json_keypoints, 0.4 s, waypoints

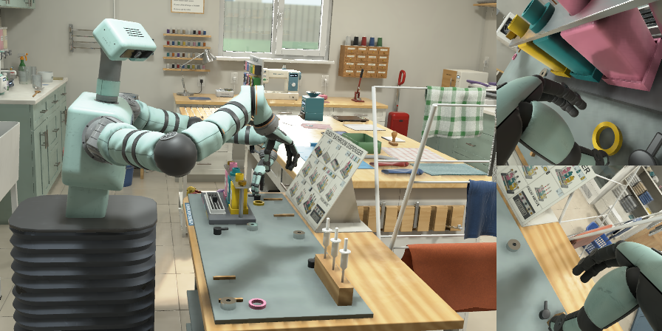R 494 -263 274, 0 0 -100, 94 34 0, 52, tips 13 7 104, 20 71 105, 5 72 105. L 542 233 63, 0 0 -100, 47 88 0, 52, tips 12 -7 104, 20 -71 105, 6 -72 105. Base. Camera 161 -1685 631, 17 96 -24, 99 -16 5
{"right": {"points": [494.0, -263.2, 393.8, 460.0, -275.6, 273.8, 528.0, -251.1, 273.8], "thumb": [12.6, 6.7, 104.5], "index": [19.7, 71.3, 105.2], "middle": [5.4, 71.9, 104.8]}, "left": {"points": [542.1, 233.8, 183.4, 559.1, 265.3, 63.3, 525.2, 201.7, 63.5], "thumb": [12.2, -6.9, 104.0], "index": [20.4, -71.1, 105.3], "middle": [5.9, -71.9, 105.1]}, "base": [0.0, 0.0, 0.000]}

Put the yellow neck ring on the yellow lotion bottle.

{"right": {"points": [494.0, -263.1, 393.7, 459.9, -275.6, 273.7, 528.2, -251.0, 273.7], "thumb": [12.6, 6.4, 104.5], "index": [19.7, 71.4, 105.3], "middle": [5.4, 71.7, 104.7]}, "left": {"points": [543.6, 233.6, 166.8, 561.6, 264.6, 46.8, 525.4, 202.0, 46.9], "thumb": [12.4, -6.6, 104.0], "index": [20.4, -71.2, 105.3], "middle": [5.8, -72.1, 105.1]}, "base": [0.1, -0.1, 0.000]}
